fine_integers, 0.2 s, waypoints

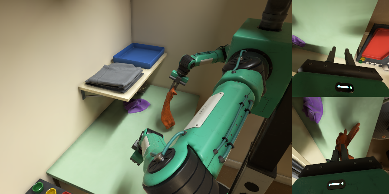R 458 -139 301, 29 27 -92, -92 -19 -34, 7. L 377 381 250, 42 -16 -90, 0 98 -17, 30. Base. Camera 63 836 953, 43 -71 -56, -85 -53 2
45765,-13881,30074,-21535,16954,-878,737,37731,38109,24991,-525,27029,-2376,3033,0,0,0

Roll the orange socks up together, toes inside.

45772,-13877,30081,-21510,16972,-875,542,37618,37980,24899,-821,27088,-2545,3033,-2,-2,5
